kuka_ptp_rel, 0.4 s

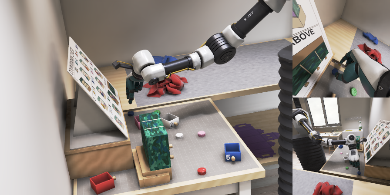R joints 25 36 58 -7 -85 110, 421 -659 78, 21 -13 -97, -51 -86 0, 22, tips 15 21 124, 15 73 126, 6 44 74, -10 40 66, -21 39 60. Torso joints 399. Base. Camera 1398 637 772, -58 -71 -40, -74 67 -11

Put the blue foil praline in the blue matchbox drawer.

PTP_REL {A1 2.61, A2 -2.73, A3 -10.12, A4 -3.34, A5 7.82, A6 1.63}
GRIP(22.1)
